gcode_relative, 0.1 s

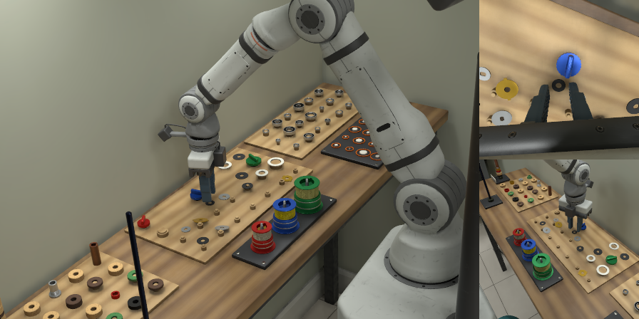R 564 25 36, 0 0 -100, 35 -94 0, 26. Camera -362 1234 994, 49 -71 -50, -84 -53 -7

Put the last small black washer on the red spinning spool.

G91 G1 X-0.5 Y0.0 Z-4.4
